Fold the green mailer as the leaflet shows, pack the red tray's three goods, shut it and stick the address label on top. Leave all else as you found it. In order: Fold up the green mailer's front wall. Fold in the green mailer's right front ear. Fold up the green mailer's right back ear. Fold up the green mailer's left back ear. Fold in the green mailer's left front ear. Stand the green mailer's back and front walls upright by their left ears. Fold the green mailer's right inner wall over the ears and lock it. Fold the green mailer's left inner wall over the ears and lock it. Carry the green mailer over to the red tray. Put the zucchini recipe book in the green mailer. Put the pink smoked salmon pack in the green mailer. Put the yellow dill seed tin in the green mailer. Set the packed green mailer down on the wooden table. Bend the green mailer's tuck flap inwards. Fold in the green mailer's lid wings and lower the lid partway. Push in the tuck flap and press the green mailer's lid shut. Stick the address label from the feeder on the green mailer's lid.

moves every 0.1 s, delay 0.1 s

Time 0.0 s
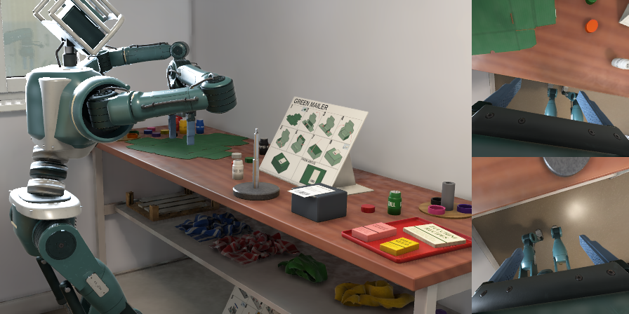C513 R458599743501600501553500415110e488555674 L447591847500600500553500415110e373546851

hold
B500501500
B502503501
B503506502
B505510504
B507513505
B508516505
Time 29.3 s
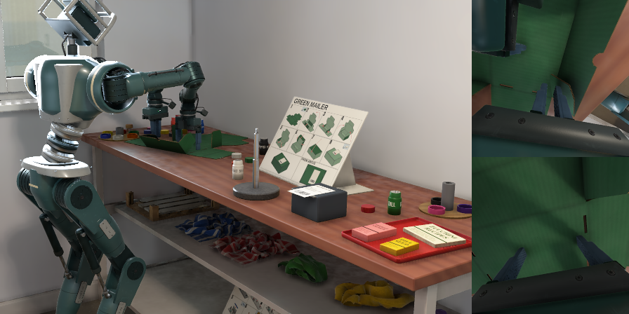C513 R449643925501600501578500437099e458560856 L414630928501600500438501422019e346563957

L508475525500500500540
L514488542501500499540
L518498549501500499540
L519503550501500499540
L518504547501500499540
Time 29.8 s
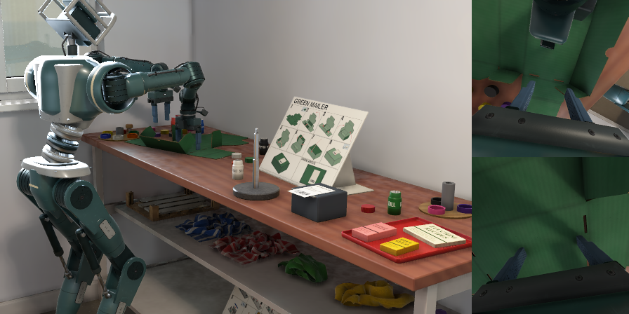C513 R449643925501600501578500437099e458560856 L419618944501600501438502422064e345558957

L515504540501500499537
L510503524501500500500
L504503509
hold
hold
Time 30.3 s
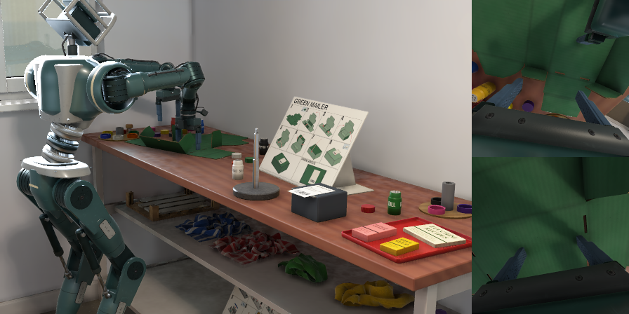C513 R449643925501600501578500437099e458560856 L424618960502600502438503422109e349560956

hold
hold
L502502501
L504503502e502496498
L504503502500500500500e502496498
hold
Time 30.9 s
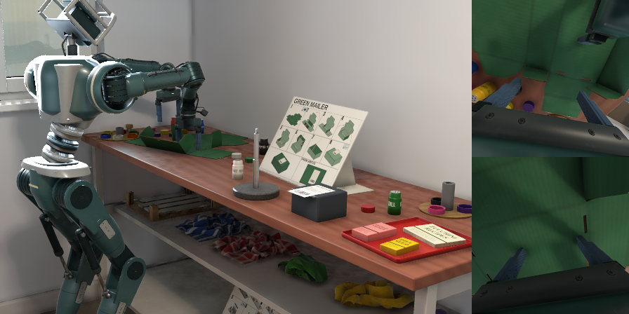C513 R449643925501600501578500437099e458560856 L425619961502600503438504422110e349560955

hold
hold
L512513515
L520525525
L514540516
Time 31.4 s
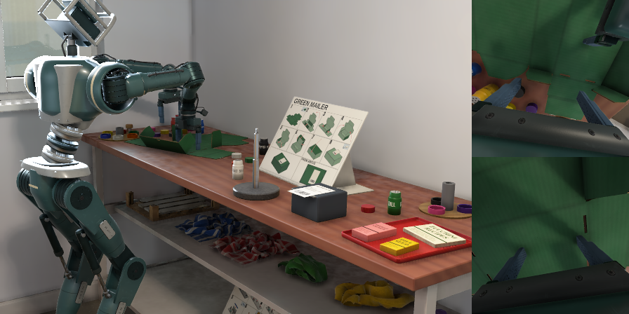C513 R449643925501600501578500437099e458560856 L428622965502600503438504422110e352561954

L503546503
L497531497499500501500
L495509494498500501500
L495493493497500502500
L494485492497500503500
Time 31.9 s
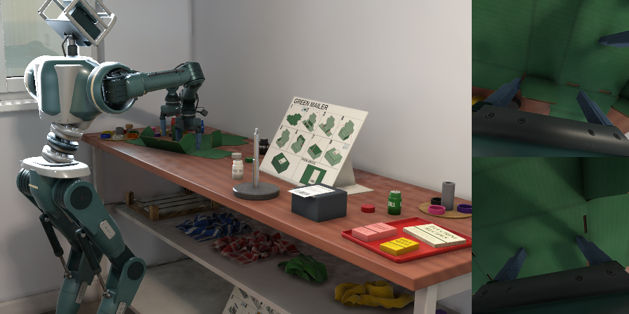C513 R449643925501600501578500437099e458560856 L428635965501600501438501422110e355570952

Re500508501 L492483489496500504500e496487503
L490484487495500504500
L488487485495500504500
L487490483495500505500
L485495481494501506500
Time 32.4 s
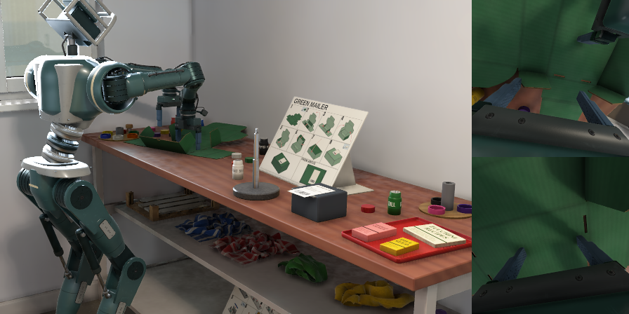C513 R449643925500600501578500438100e458560856 L424624959497600496439495421110e352564954

L484498480493501506500
L484502480493500506500
L484505480493500506500
L485508482493500506500
L487511484e494504503
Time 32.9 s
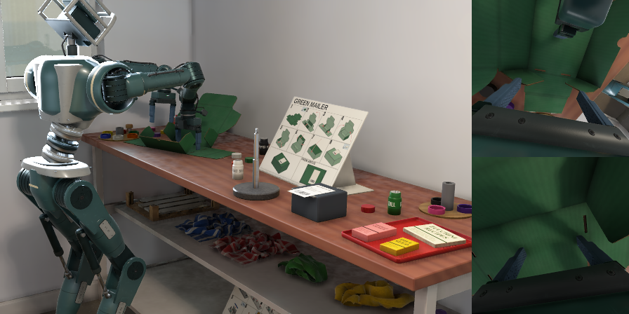C513 R449643925501600501578500438100e458560856 L416620949492599489439487422110e347562957

L488515486498500502500e492501504
R500513500499500501460 L489518489500501500500e490504505
R500503500499500501460 L495517496
R500491500499500501460e500490498 L501516502498500503488
R502479500500500500460 L503516505498500503500
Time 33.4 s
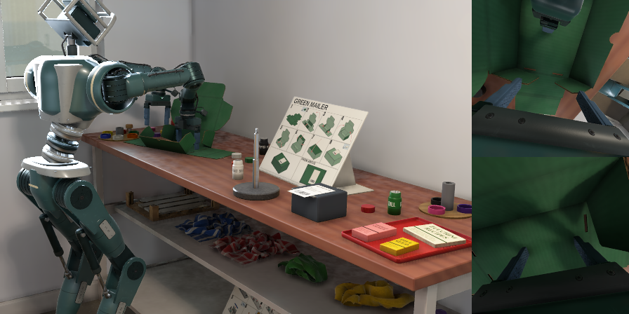C513 R448643924500600500578500438085e458560856 L413622945495600492438490422109e342561959

R502470501500500500460 L502518505498500502479
R500465499500500501460 L503518506500501501500
R502462496500500500460 L503519506501501500488
R510466489500500500460 L503522505502500499500
R519473482500500500460e509483477 L502523505503500499493
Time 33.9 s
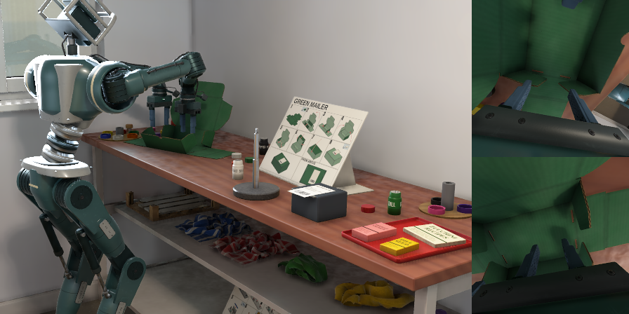C513 R449624922501600501578500438040e459551852 L415624948500600498438498421072e343561959

R529487475499500501465e512490471 L500523504501501501500
R537498470e514497468
R542503467e515502465 L498521502497500503500
R543503466e513502464
R540507464e511503464 L498521501
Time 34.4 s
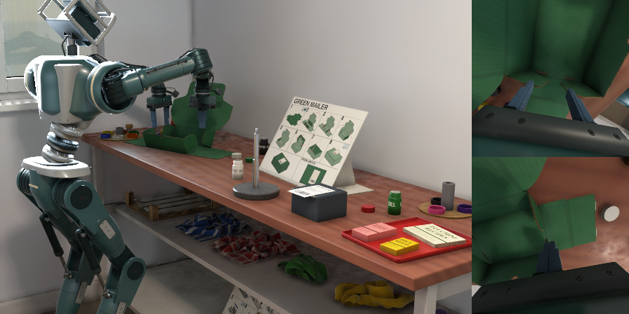C513 R467618906500600501578501438000e466546835 L416624948504600503438505421065e341561959

R535512463499500499500e509505465
R530519461e508508466
R525523461498500499500e506509467
R522525463498500499500e504509470
R520527468498500499500e504516474
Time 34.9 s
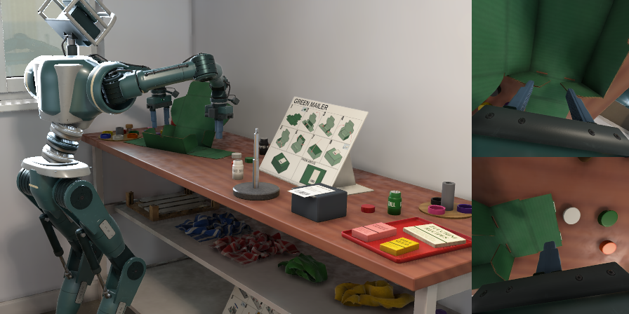C513 R484626884502600499578498438000e471550816 L416624948504600503438505421065e341561959

R514533480e504522484
R507538491
R503532498
R502523501
R501512502
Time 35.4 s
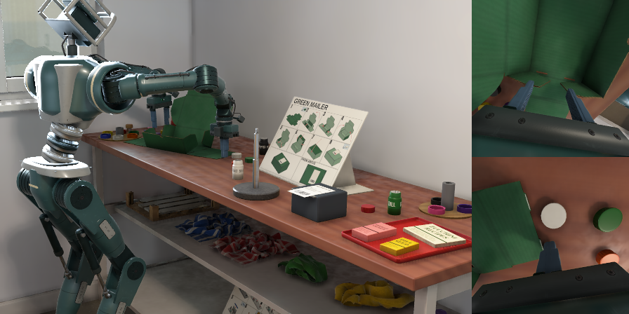C513 R489643876502600498578497438000e473559809 L416624948504600503438505421065e341561959

R501505502
hold
hold
L498522502498500503500
L498523502500500502491
L498524502501500501500
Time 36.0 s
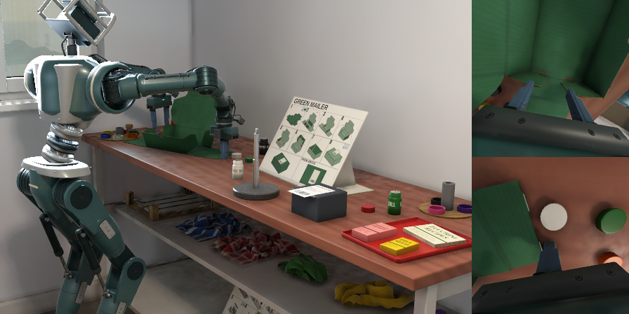C513 R489644876503600498578497438000e473560810 L417624949505600504439506421064e341561959

L498524501501500501483
L498523502501500501500
L498521503502500500493
L498521503
hold
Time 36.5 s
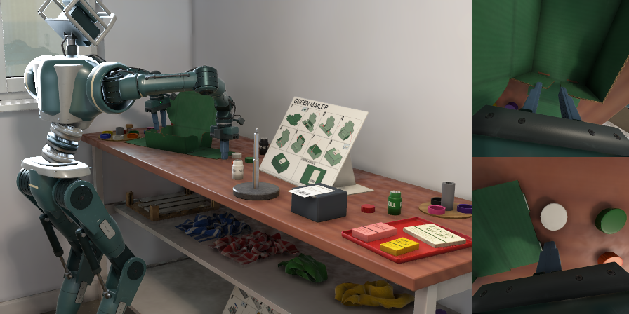C513 R489644876503600498578497438000e473560810 L416626948510599511439515422034e340561960

hold
L499519503500500501500
L499520503503500499495
L498521503504500498500e498503501
L499520503504500497496
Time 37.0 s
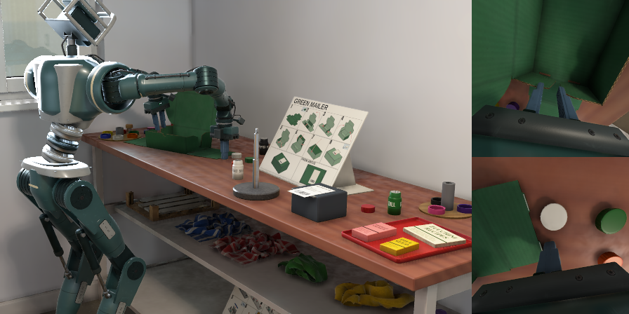C513 R489644876503600498578497438000e473560810 L416627948513598516439521423028e339561960

hold
hold
L499517503499500503500
hold
hold
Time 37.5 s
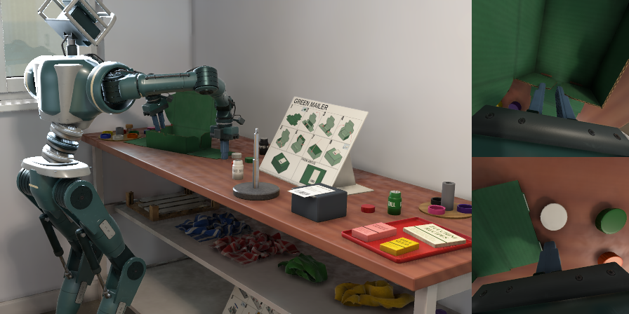C513 R489644876503600498578497438000e473560810 L416628948517596520440527424022e338560961

R496503506
R492501509
R493497508
R496491506
R496486506
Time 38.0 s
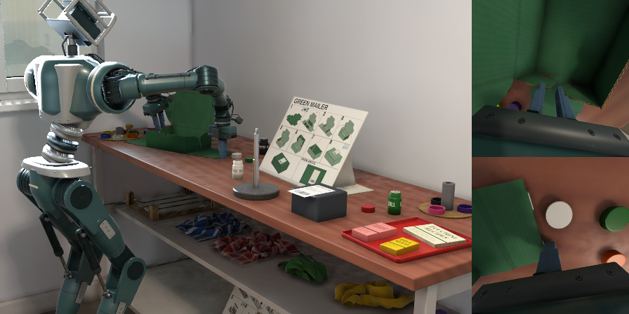C513 R487643877503600497578496438000e473560811 L416628949517596521440527424021e338560961

R495483508
R493480510
R490479512e498487501
R486480515504500504500
R484483519506499507500
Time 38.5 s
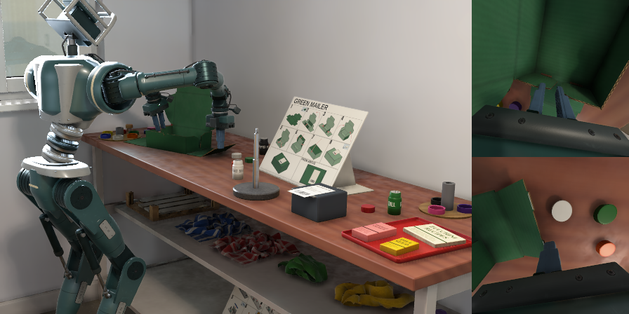C513 R484632879503600498578496438000e473555810 L416628949517596521440527424021e338560961

R484492527508499510500
R486501536510500512500
R490511536509500510500
R496522532506501507500
R501519523502501502500
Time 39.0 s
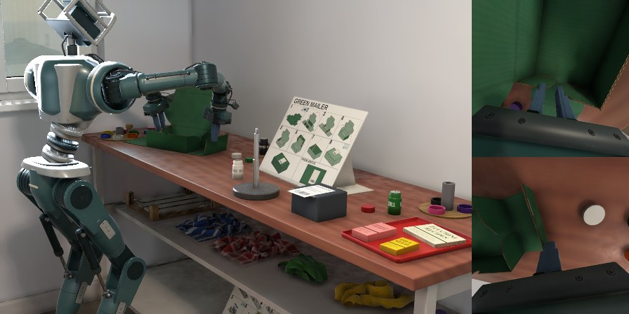C513 R477628891487599510578517439000e473557814 L417628949517596521441527424021e338560961

R502506513499500498514
R500494508496500494500
R498484506494500492528e496482512
R493478509494500491500e494478516
R488478513494501492527
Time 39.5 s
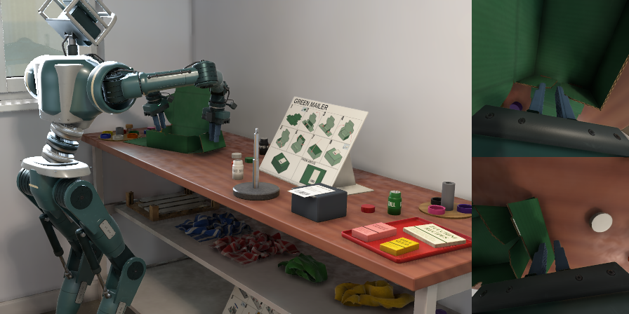C513 R477629898494600505578508438019e472556823 L417628949517596521440527424021e338560961

R484483516496500495500
R482488518498500498522
R481496518
R481502518500501500504
R482508517
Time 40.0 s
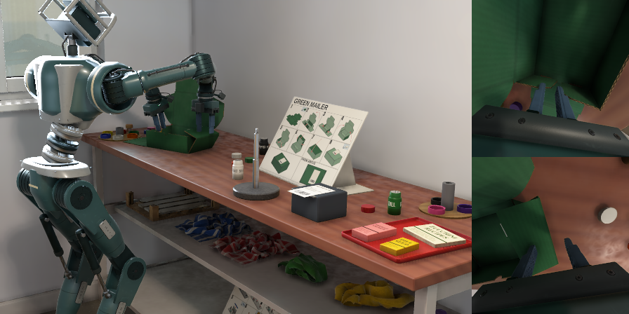C513 R468622905500600500579500438055e468550832 L417628949517596521440527424021e338560961

R484513516501500499492e495501515
R491516513506500495500
R498517510511500491490
R504521508514501488500
R509527507513501487486
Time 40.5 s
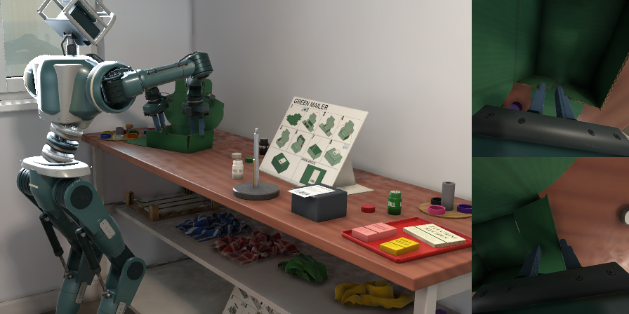C513 R460626913509599513579501438038e467550836 L417628949518596521440527424020e338560960

R513531504512501487500
R520535503512502487474
R517536502512501488500
R513516502512501488490e506517490
R509513501507502492493
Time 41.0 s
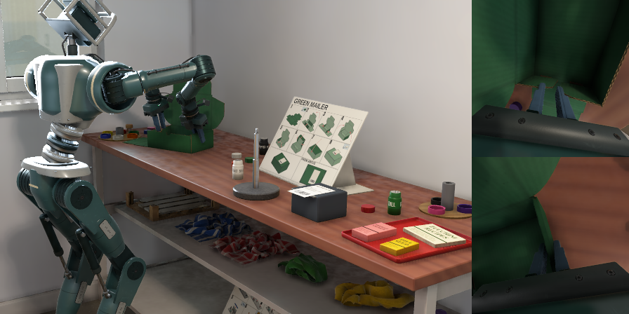C513 R463634916528588539580502439013e469552832 L417628949517596521440527424022e338560961

R509513500502503497493
R508513499499503498494
R508514499498503498495
R507521499498504498495
R507528499498505499495
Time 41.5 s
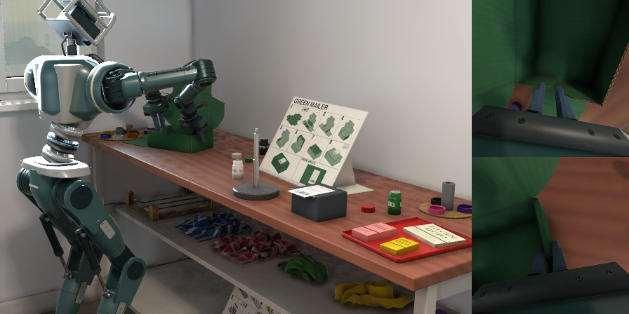C513 R464634916530584545581502441009e470555828 L417628949517596521440527425022e338561960

R507534499
R507538498496505500510
R506536498495505500506
R505532497
R506524499
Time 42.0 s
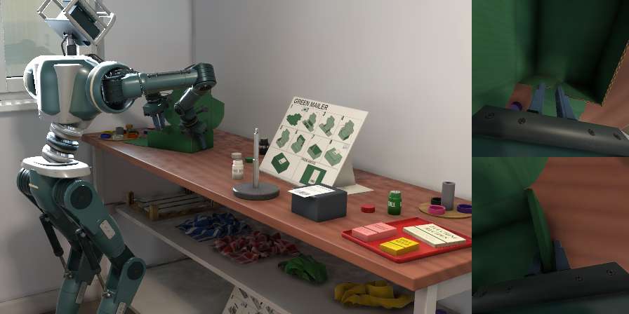C513 R464640916531585543580501440016e470559830 L417628949517596521440527425021e338561960

R506523500500503499484
R506522500501502498500
hold
R507522500
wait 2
R504511500500501498500 L501512498
R502502499500500500500e500496498 L504509495496499504479
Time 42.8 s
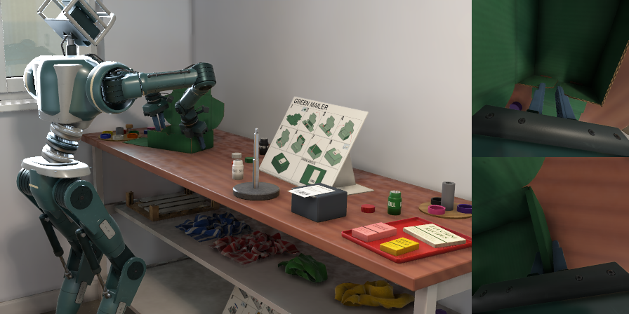C513 R464640916530586542580502440010e470559830 L417628949517596521440527425021e338561960

R504499495 L507502491492498507500
R508499490501501499500 L506494488487497511500
R511499487 L505488488486494511500
R511501486 L502487490488491508500
R510501486 L496493495493487504500
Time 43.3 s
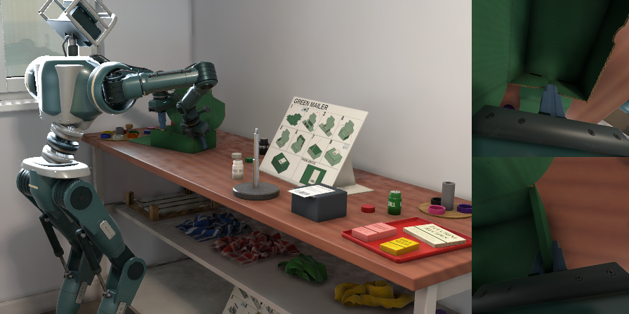C513 R466640912529586542580502440009e471557826 L420625945504600506442507419000e345561958

R510502488 L490498501498483501500
R509507493501501498500 L484500508500481500500e484495507
R508512497500502497500 L481501513500481500500
R507513498e501513501 L480501515500481500500
Re502514496 L480502516500481501500
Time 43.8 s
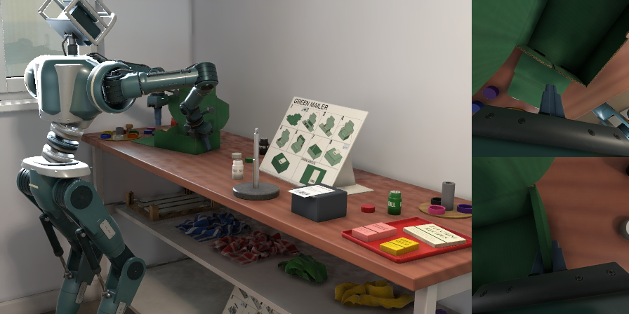C513 R470640907530586541579501438009e472557822 L413623946501600500470500405000e340559960

R506512499503500497500 L481503515500481501500
L481504514500481501500
L483507515500481501500
L484509515500481500500
L484510514500481500500
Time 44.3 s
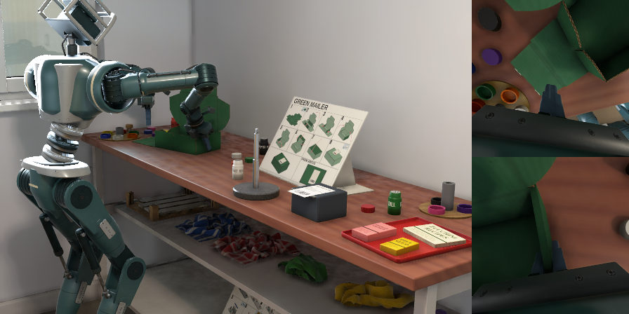C513 R470640907530587540578501438009e472559821 L401624954500600500507500400000e328560963

L484511514500481500500
L485511514500481501500e486501502
L485511514499481501500
L487511513500481500500
L488513511500481500500
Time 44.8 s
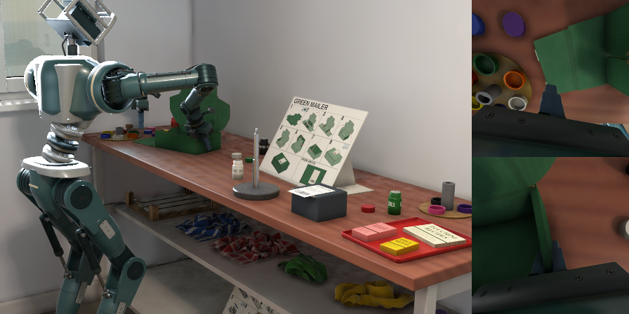C513 R470640907530587540578501438009e472559821 L392630962500600500543500410000e319562965

L493516507501481501500
L498518504501481502500
L501519501501481502500
L501521500502483502500
L501520500501490501500e506505499
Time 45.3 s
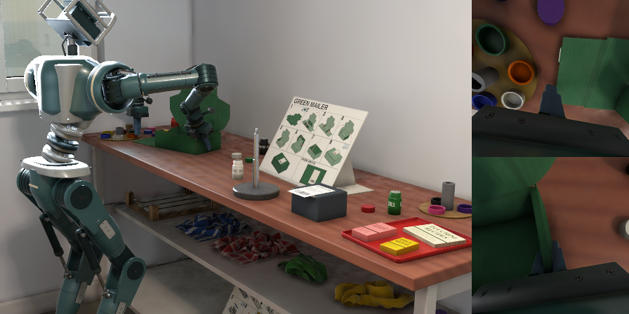C513 R470640907530587540578501438009e472559821 L388638965498600501572502431000e317565965

L501518500
L502511501500499500500
hold
R505512499502500497500
hold
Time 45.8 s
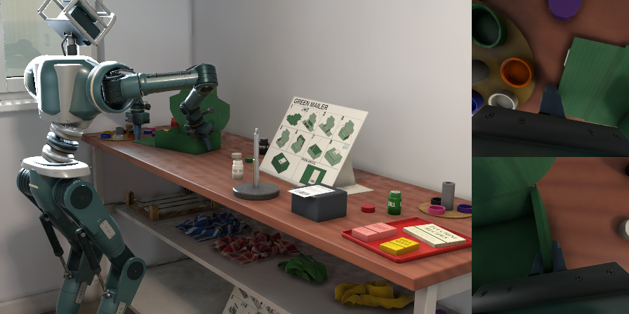C513 R470640907531586540578501438009e472559821 L388644965498600502579503438000e318567965

hold
L506504506
L511502511
L514502508
L512502499
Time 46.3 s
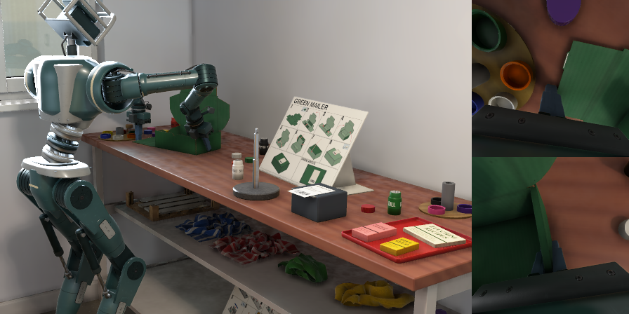C513 R470640907531586540578501438009e472559821 L390644967497600502579503439000e320568965

L509498497
L507493497
L507487495
L508483494
L510481492
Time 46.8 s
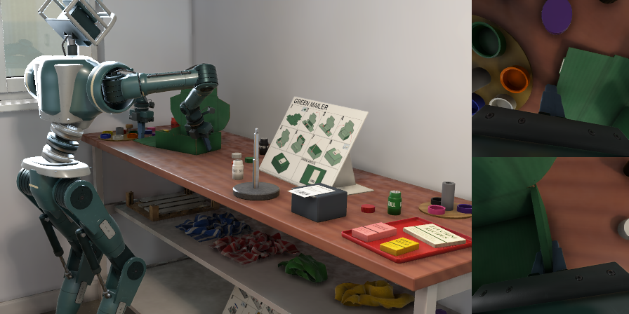C513 R471640907531586539578500437009e472559821 L392641967496600503579504439000e322567964

L513480490
L516480487497501496500
L519482485494501493500e499494500
L523490483491501490500e499500500
L527499482490500488500e501506500
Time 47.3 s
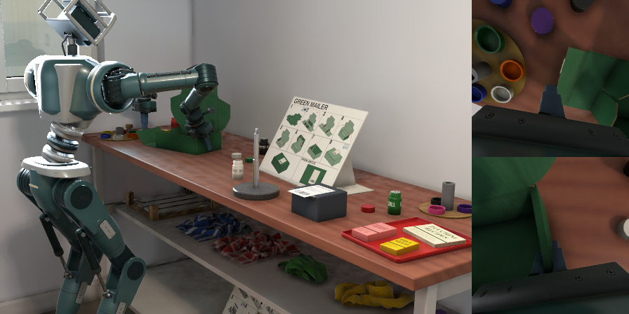C513 R471640907531587539578500437009e472559822 L397630963501600499579499438000e323563964

L525508486492500490500
L520513490495500493500
L512513495498500498500
L506508498501500502514
L505496499505500506500
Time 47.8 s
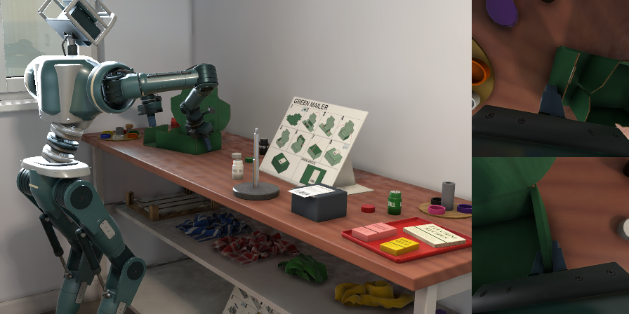C513 R471640907532586539578500437009e472559821 L408633957515598488577480440000e326567964

L505485498507500508528
L510479494507501509500
L514479490507500509526
L519483486
L521489485502500502521
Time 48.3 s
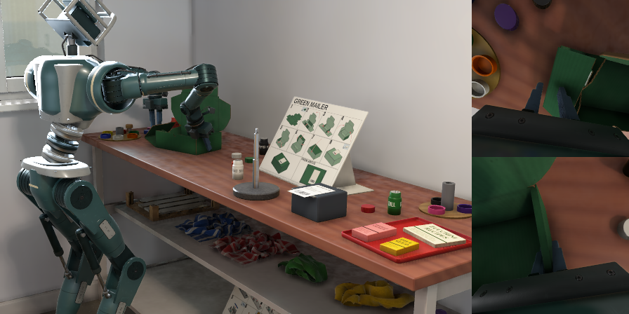C513 R471640907532586539578500437009e472559821 L411626954501600499579498438034e337561961

L521496485e521495490
L521503484500500500504e520498490
L521509485
L519513487501500499492
L515516493506500495500
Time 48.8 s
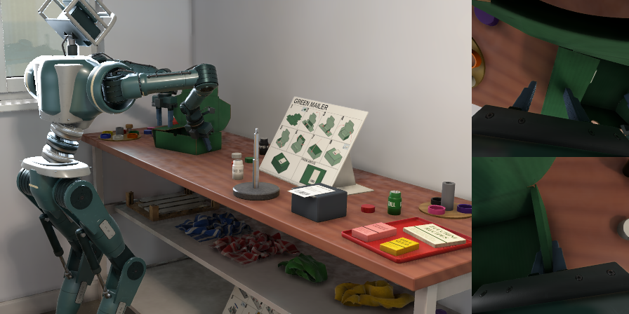C513 R471640907532586539578500437009e472559821 L422624945500600500579500438054e349560955

L510518500511500491490
L508518504514500489500
L507519507515500489486
L505520511515500489500
L503516512514500489482e496498502
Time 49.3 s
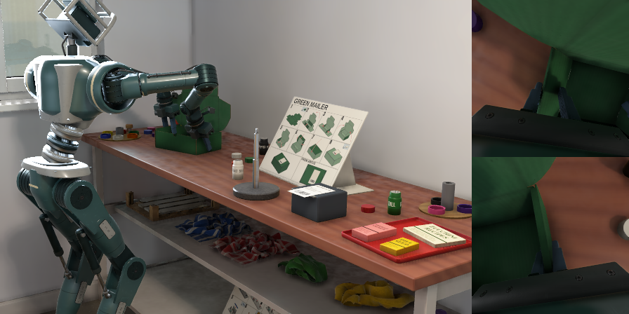C513 R471640907532586539578500437009e472559822 L428632944516597520578500438028e351561955

L501513512514499489500
L501513512513499489490
L502512510509500493493
L500510508504500499494
L500510506501499501495
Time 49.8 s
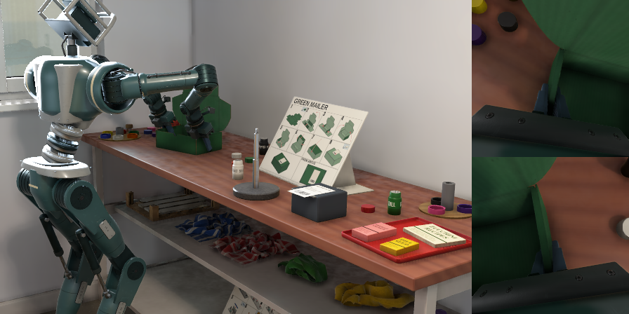C513 R471640907532586539577500436009e472559822 L429636947534585541578499437010e349561956

L500511506
L500518506
L500525506
L500532506
L500537506498498501510
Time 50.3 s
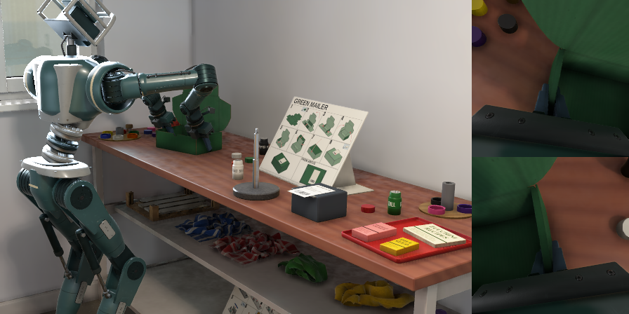C513 R471640907532586539577500436009e472559822 L429636947534584542578500437009e349562956

L499535505497498502507
L498532504
L498532504
L499528505498498502488
L499525506
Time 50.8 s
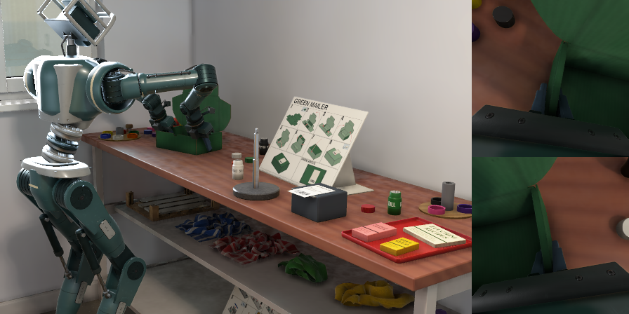C513 R471640907532586539577500436009e472559822 L429641947534585541578499437016e350564955

hold
hold
hold
hold
R502502501503498498521e501507495 L501514504501499500500e502504499
R501492501502498499500e500493494 L502506501500500500500e501499500
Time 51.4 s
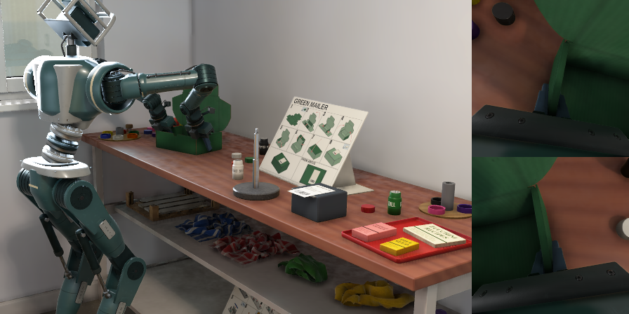C513 R471640907532586539577500436009e472559822 L429641947533586540578499437009e350565955

R498474497498498502500e499491496 L502504501e501500499
R493456493494498506500e497471489
R491449492492497511500e495466489
R493449492490497515528e495473489
R507467485488496515500e498487489
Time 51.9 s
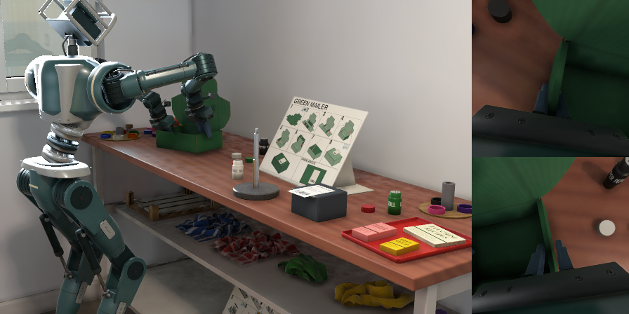C513 R470623904527592528578497437027e471549820 L429641947533587537577498437009e348564956

R515479482488493513500e500496490 L500501502
R518484480487491511500e500499494 L496486501
R518483479487491510540e500499498 L490469500
R514477475489491508540e499495494 L483460502
R509472471492491505540 L476462506500501500500
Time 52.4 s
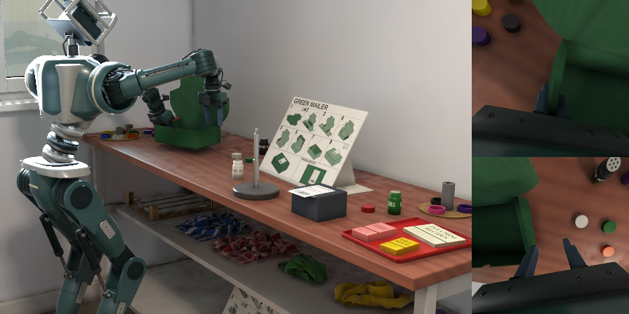C513 R478611893504600506586500448053e470546816 L426632947533586540578500437009e347560957

R501466468495491503540 L472464509e466478510
R494461466498491501540 L470465510500502500500e463477508
R492460465500491500534 L469465511e459480507
R491461466500492500500 L468465512499501500500e457484505
R492462468499492500500 L469465512499501500500e457486503
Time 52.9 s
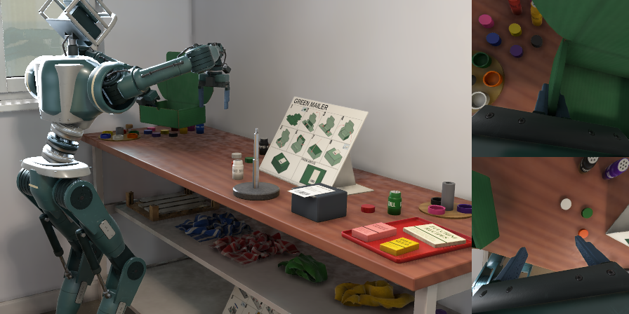C513 R477591874500600501593501464098e469541801 L410612952534585539576500435009e328547961

R493465471499493500500 L469465512500502500500e458489500
R495479482500496500500 L469465512e458491498
L469465512500501500500
L470466512500501500500
L471468511500502500500
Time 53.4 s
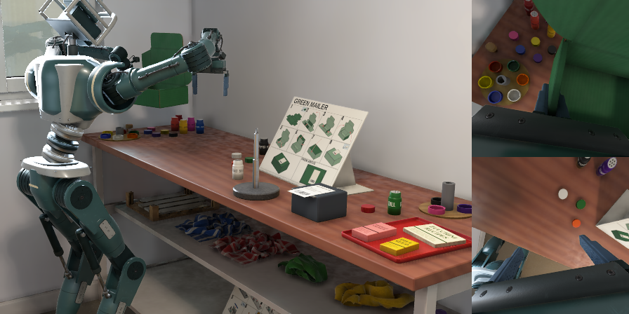C513 R475579864500600501596501472110e466539791 L393592958536585538574499432009e304542960

L472468511
L474470510500501500500
L484482506
hold
hold
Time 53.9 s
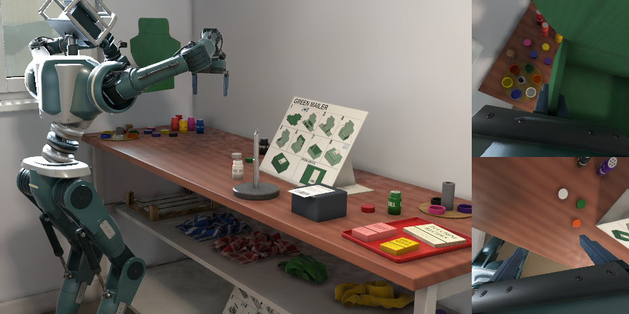C513 R475579864500600501596500471110e466539791 L380579962536585537572500431009e288543957

L501500500
L500500500
hold
R500500500 L500500500
L499499499
R499499500
hold
